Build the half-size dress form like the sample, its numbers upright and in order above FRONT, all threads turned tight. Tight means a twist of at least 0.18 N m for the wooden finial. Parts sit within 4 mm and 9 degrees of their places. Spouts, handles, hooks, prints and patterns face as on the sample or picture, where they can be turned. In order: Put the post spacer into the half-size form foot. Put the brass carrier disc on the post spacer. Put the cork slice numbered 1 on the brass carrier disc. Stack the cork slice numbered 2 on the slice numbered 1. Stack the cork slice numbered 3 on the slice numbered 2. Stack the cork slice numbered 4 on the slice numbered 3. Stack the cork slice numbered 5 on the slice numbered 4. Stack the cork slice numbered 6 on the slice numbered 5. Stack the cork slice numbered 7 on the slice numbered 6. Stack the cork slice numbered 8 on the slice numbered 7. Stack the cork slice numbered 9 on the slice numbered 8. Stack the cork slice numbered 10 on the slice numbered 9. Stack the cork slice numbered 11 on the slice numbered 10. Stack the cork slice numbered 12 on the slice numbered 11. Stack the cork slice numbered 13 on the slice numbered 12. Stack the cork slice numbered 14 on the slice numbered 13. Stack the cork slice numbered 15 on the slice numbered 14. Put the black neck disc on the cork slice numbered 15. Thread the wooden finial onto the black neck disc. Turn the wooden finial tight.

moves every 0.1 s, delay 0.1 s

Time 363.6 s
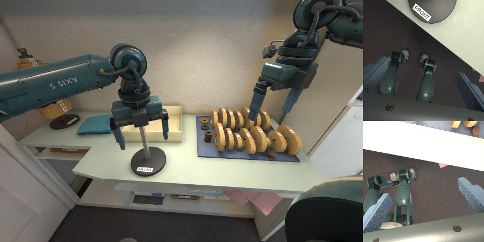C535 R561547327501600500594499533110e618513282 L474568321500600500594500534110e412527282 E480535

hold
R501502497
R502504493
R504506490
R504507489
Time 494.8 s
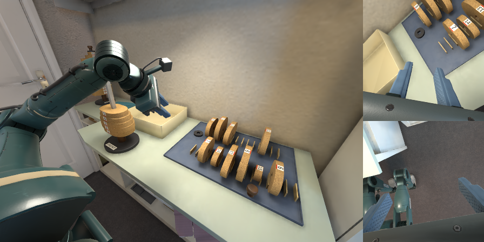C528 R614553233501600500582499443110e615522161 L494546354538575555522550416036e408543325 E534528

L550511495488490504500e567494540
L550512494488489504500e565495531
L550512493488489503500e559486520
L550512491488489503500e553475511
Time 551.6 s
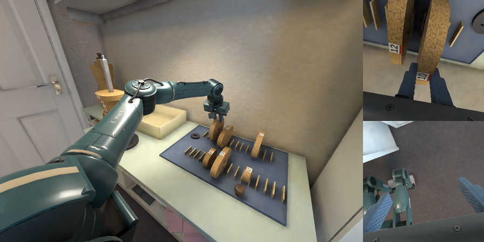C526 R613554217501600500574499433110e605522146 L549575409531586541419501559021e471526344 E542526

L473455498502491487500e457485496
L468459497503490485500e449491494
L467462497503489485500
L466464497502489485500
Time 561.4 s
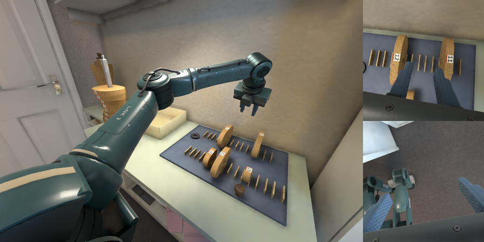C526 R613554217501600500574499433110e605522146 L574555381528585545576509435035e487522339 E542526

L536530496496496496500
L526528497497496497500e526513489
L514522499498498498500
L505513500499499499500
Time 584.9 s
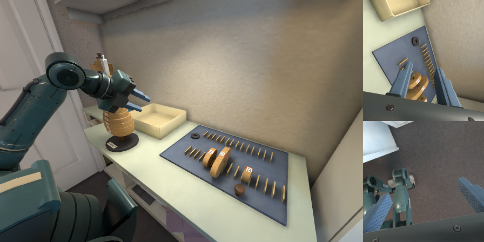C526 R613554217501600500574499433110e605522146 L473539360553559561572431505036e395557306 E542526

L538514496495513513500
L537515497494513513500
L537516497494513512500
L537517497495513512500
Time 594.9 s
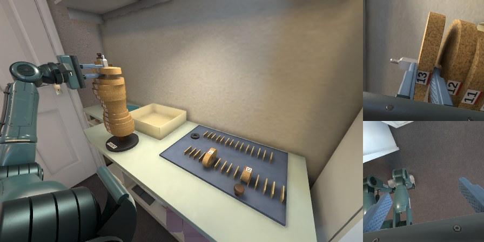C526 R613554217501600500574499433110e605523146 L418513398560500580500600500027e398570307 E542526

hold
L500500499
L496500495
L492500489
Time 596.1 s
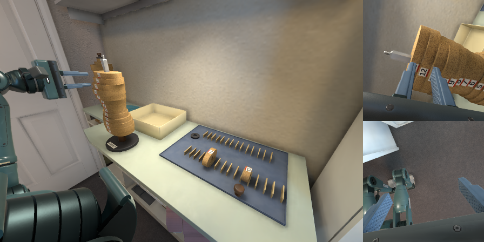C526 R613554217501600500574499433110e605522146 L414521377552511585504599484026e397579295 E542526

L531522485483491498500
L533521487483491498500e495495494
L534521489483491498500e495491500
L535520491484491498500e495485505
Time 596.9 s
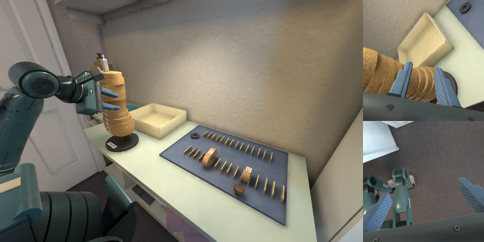C526 R613554217501600500574499433110e605522146 L446540366529553580522578441036e393568297 E542526

L540517496484490499500
L540517497485489499500
L542516497485489499500
L543515498484490499500
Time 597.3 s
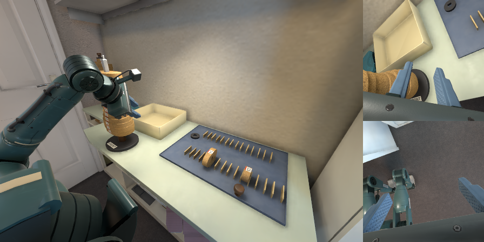C526 R613554217501600500574499433110e605522146 L464547365518570569534562429036e398552313 E542526

L543516499484490499500
L543516499485489499500
L544516499486489499500
L545517500485489499500
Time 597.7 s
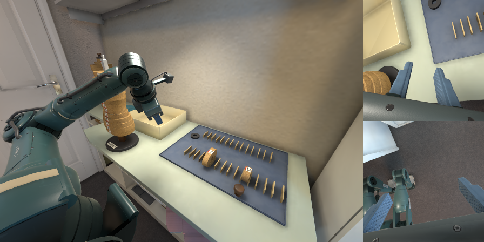C526 R613554217501600500574499433110e605522146 L483554364509584553546543423036e414539330 E542526

L545518501485488499500e543480526
L545519501486488499500e543483522
L545519500486489499500e544488519
L544522500486489499500e544493516
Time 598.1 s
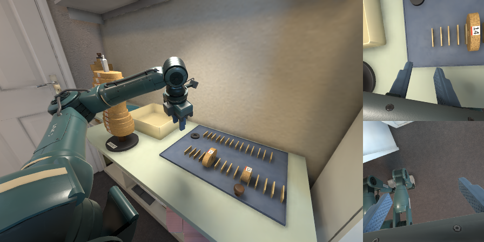C526 R613554217501600500574499433110e605522146 L503563365503594533560525424036e433532340 E542526

L544524500486488499500e544496513
L543526500486488499500
L541528499487489499500
L535529497488490499500
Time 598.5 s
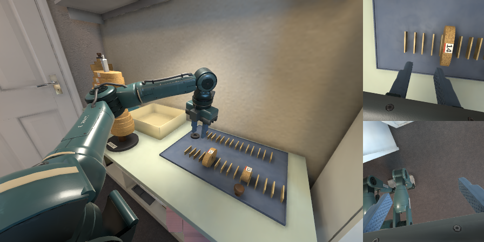C526 R613554217501600500574499433110e605522146 L521572365500599514572510431036e448531344 E542526

L525524497491492499500
L515516498495495499500
L506507499498498499500
L502502499
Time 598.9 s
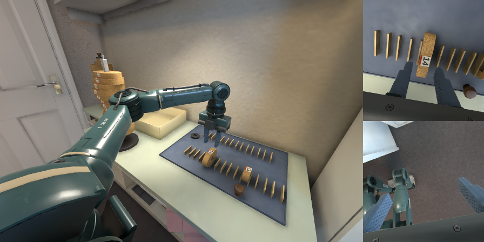C526 R613554217501600500574499433110e605522146 L532582363499600500580501440036e460535346 E542526

hold
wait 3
L499500500
hold
hold
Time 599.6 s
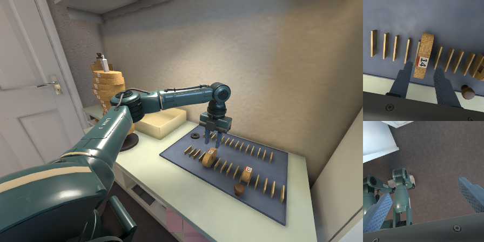C526 R613554217501600500574499433110e605522146 L532583363500600500580500440036e460535346 E542526

hold
L499506501
L499514501
L499521500
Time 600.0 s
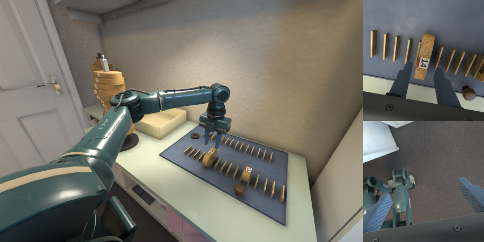C526 R613554217501600500574499433110e605522146 L532585363500600500580500440036e460536346 E542526

L500523500
L500522501
L500516500e498502500
L500508500e500499500
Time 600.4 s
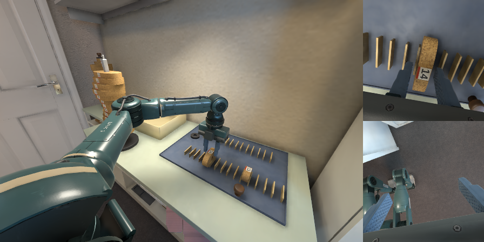C526 R613554217501600500574499433110e605522146 L532594363500600500580500440036e459540347 E542526

hold
L500500500
hold
L500500500500499500480
hold
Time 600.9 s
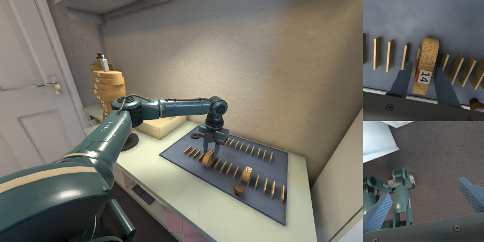C526 R613554217501600500574499433110e605522146 L532595364500600500580500440035e459540347 E542526

L500500500500500500500
hold
L500499500
L500492500
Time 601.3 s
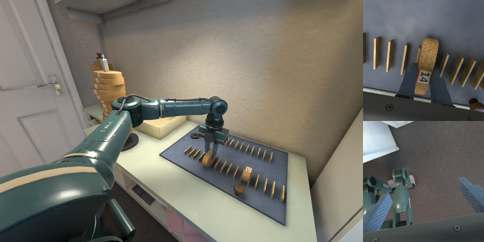C526 R613554217501600500574499433110e605522146 L532595364500600500580500441021e459540347 E542526

L500483500
L497470501500499498500
L493460502501497496500
L485455504502493491500
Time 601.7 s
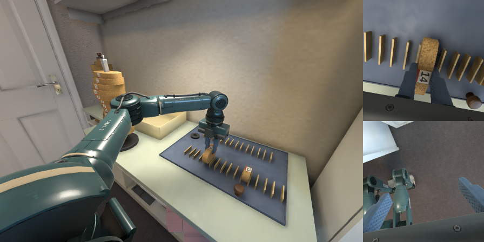C526 R613554217501600500574499433110e605522146 L532588364501600500581499441021e458537346 E542526

L479456504503490487500
L475458505503489486500
L475462505503490486500e459496489
L475464505503490485500e460498487
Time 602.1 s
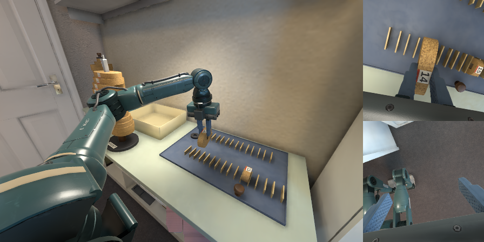C526 R613554217501600500574499433110e605522146 L523568366518598506587487452021e444534344 E542526

L474465505502489485500
L473466505502489485500
L473467505503489485500
L472466504503489485500
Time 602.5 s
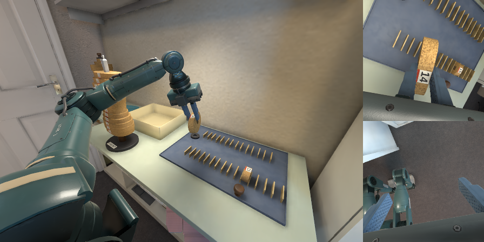C526 R613554217501600500574499433110e605522146 L512553368538591514588468465021e427535338 E542526

L471466505503490485500
L471467505503490485500
L470467505503490484500
L469467506503490484500
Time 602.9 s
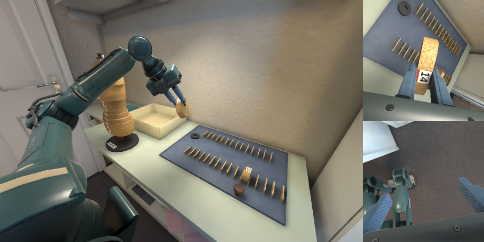C526 R613554217501600500574499433110e605522146 L497536370557577528582447479021e411540328 E542526

L468468507502489485500
L466467507502489485500
L465467507502490485500
L464468508503490484500
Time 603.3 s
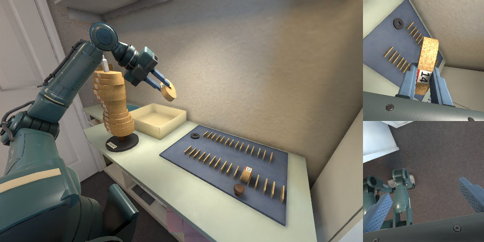C526 R613554217501600500574499433110e605522146 L484523372567563539572432487021e405543322 E542526

L463470510503490484500
L462471511502490485500e493510490
L460471512502489485500e496510493
L459472514502489484500
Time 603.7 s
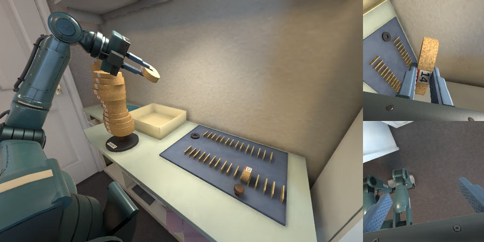C526 R613554217501600500574499433110e605522146 L467509376573545551555417494021e401547317 E542526

L456475516502490484500
L454477518502490485500
L453479520502489485500
L452483523502489485500
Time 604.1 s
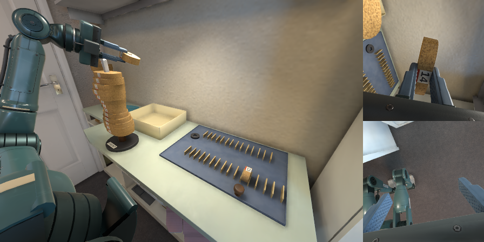C526 R613554217501600500574499433110e605522146 L445497384572523566531405499021e398551314 E542526

L452487526502490485500
L454491527502490486500
L458495526501490487500e501502501
L471498519501492490500e501505500
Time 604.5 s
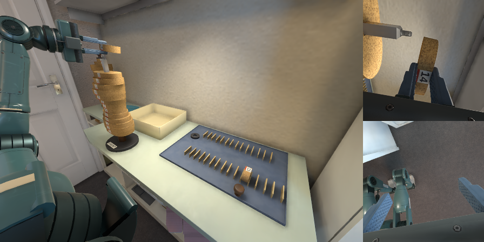C526 R613554217501600500574499433110e605522146 L427492394566508575512401500021e398551313 E542526

L486500511501495494500
L495500505500498497500
hold
L500500500
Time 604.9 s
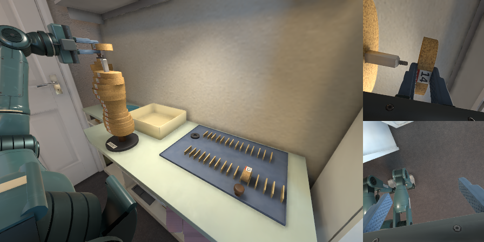C526 R613554217501600500574499433110e605522146 L418492400560500580501400499021e398552313 E542526

hold
L500501500
L499504500500499500500
L498508501
L498512501
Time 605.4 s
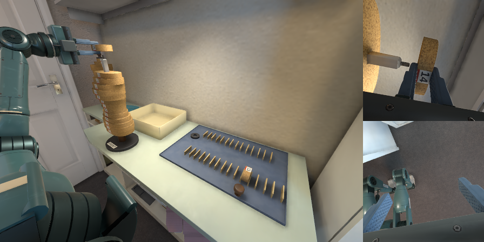C526 R613554217501600500574499433110e605522146 L417494400559500581501400500021e398553312 E542526

L499514501
L500515500
L500514500
L500517500
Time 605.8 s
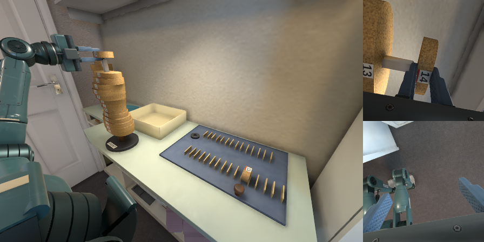C526 R613554217501600500574499433110e605522146 L417500400559500581501400500021e396557309 E542526

L500518500
L499519501500499500500
L499515501
L499509501
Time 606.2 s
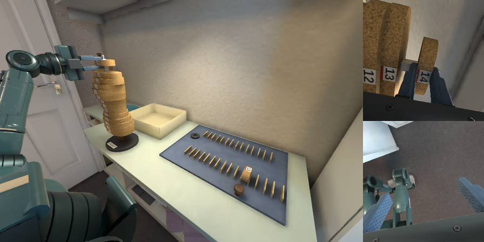C526 R613554217501600500574499433110e605522146 L417506400559500581501400499021e395560305 E542526

hold
hold
hold
L499500501500500500510
L499500501500500500505
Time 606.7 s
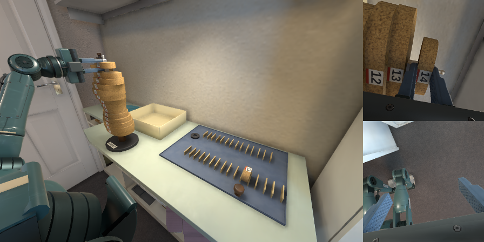C526 R613554217501600500574499433110e605522146 L417508400559500581501400499021e394562304 E542526

hold
hold
L499499497
L496500493e501505499
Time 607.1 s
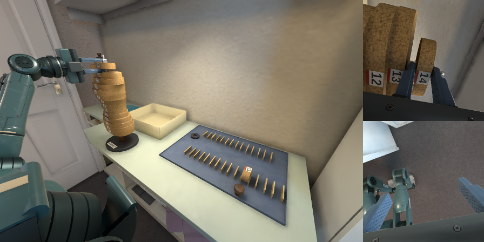C526 R613554217501600500574499433110e605522146 L417508400559500581501400499026e394562304 E542526

L491501488
L487501484
L487502477500500501500
L490505469499502503500
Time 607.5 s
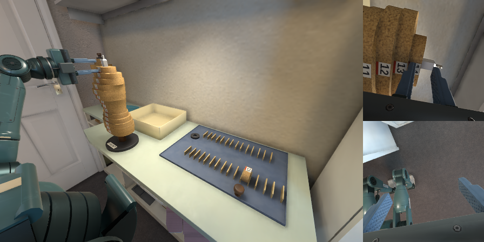C526 R613554217501600500574499433110e605523146 L412509392559500581501400499026e393565301 E542526

L500510463498504505500
L516517461498507509500
L530521463498509512500e498512484
L540523469497510514500e500510489
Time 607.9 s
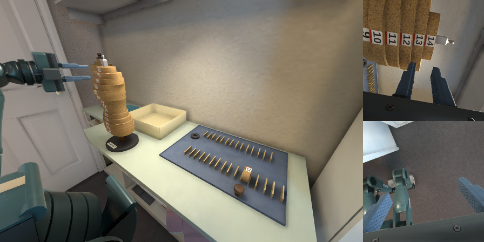C526 R613554217501600500574499433110e605522146 L416514378564508576512401501026e392569294 E542526

L545523474497511514510e500505494
L548522478497511514500
L548522481497511514500
L549522483496511514500
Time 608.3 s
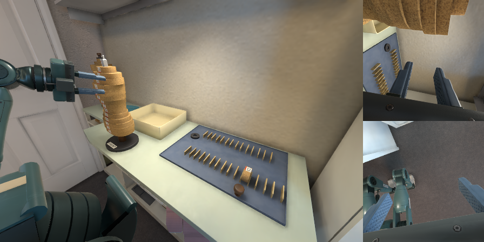C526 R613554217501600500574499433110e605522146 L436524367571526565533405502036e392572290 E542526

L549521486497511514500
L550520488497511514500e500488514
L550520489497511514500e502485519
L549520489497511514500e502481520
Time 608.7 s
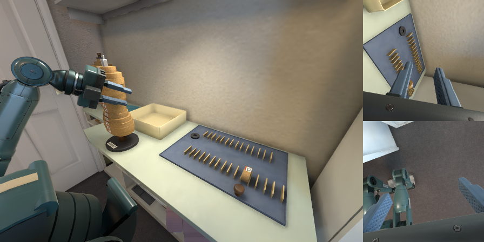C526 R613554217501600500574499433110e605522146 L461534360573547550554416499036e391566295 E542526

L548520490497511514500e505478525
L548521491497512514500
L547521491498512514500
L546520491498511515500
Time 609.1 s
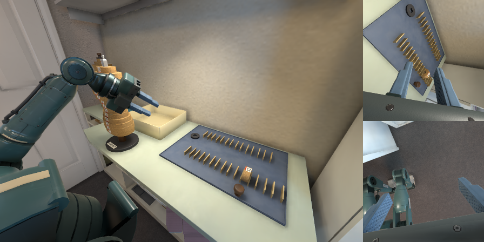C526 R613554217501600500574499433110e605522146 L479542357569562537569428492036e393558303 E542526

L546520492498511515500
L546520492498511514500
L546521492498511514500
L545521492498511514500
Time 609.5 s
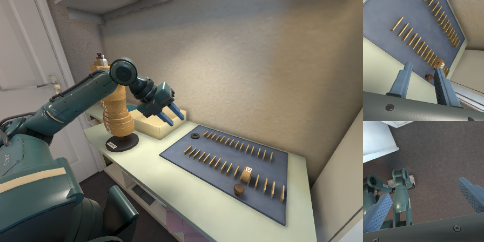C526 R613554217501600500574499433110e605522146 L503552353557579522582446480036e407544324 E542526

L545521492498511514500
L545521491498511514500e550478532
L545521491498511514500e554480528
L545521491499510514500e559483524
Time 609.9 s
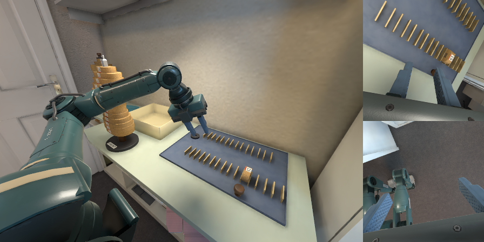C526 R613554217501600500574499433110e605522146 L523562349541590511587464467036e429534339 E542526

L545523491499510514500e561486519
L544522491499511514500e562488513
L543522491499511514500
L544523491499510514500
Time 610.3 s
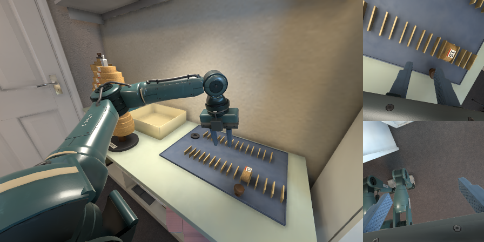C526 R613554217501600500574499433110e605522146 L540571346524597504587481455036e450530344 E542526

L543523491499510513500
L541523491499510512500
L533519493499508510500
L522515495499505506500
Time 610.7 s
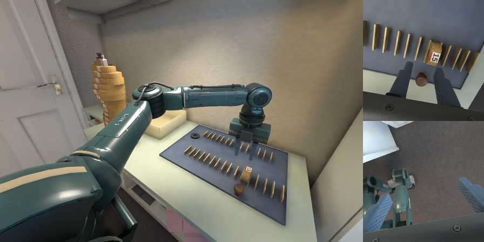C526 R613554217501600500574499433110e605522146 L558581342504600500582497443036e478530343 E542526

L511509498500502503500
hold
hold
hold
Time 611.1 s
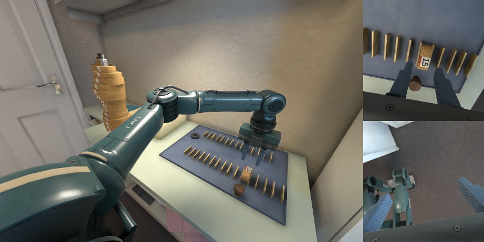C526 R613554217501600500574499433110e605522146 L562584341499600500580500440036e488532341 E542526

L500506500
L501514499e498504501
L500521499e501505501
L500524500
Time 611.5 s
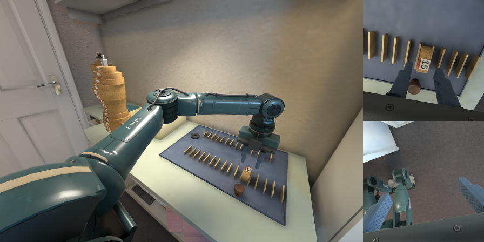C526 R613554217501600500574499433110e605522146 L563588341500600500580500440036e488533341 E542526

L500522500
L500516500
L500508500
hold
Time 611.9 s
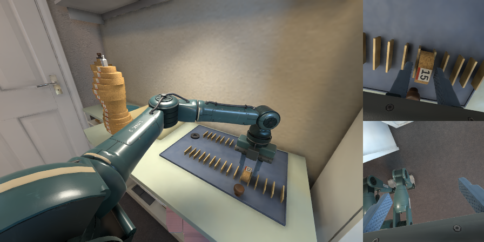C526 R613554217501600500574499433110e605522146 L562597341500600500580500440036e488537342 E542526

hold
hold
L500500500500500500480
hold
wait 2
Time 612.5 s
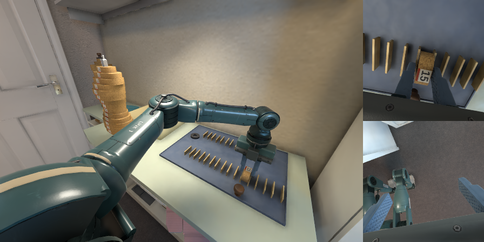C526 R613554217501600500574499433110e605522146 L563597341500600500580500440021e488537342 E542526

hold
hold
L500496500
L500489500
L498477501500499499500
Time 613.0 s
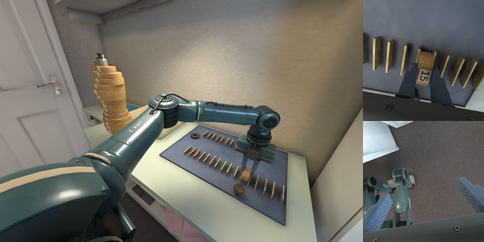C526 R613554217501600500574499433110e605522146 L563595341500600500580500440021e488536342 E542526

L495464502500498498500
L487458505501497496500
L477457508502494492500e464482506
L469461511502492489500e450485507
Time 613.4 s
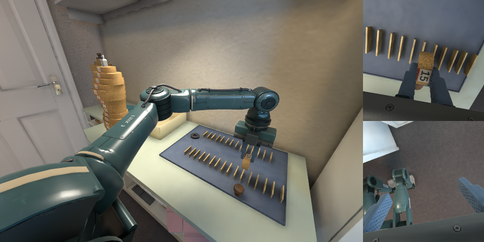C526 R613554217500600500574499433110e605522146 L557578343507600502583495445021e478529343 E542526

L464464513502491488500e445491505
L463468513502490487500e442496501
L461469513503489486500
L460470513503490486500
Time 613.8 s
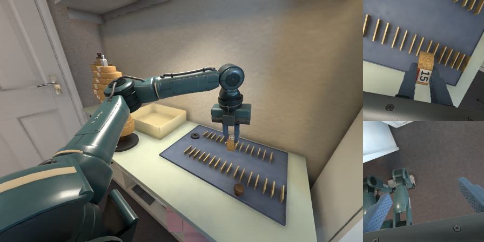C526 R613554217500600500574499433110e605522146 L543564348524597507588481456021e459526344 E542526

L459470513503490486500
L458471513502490485500
L458471513502490485500
L459471513503490486500
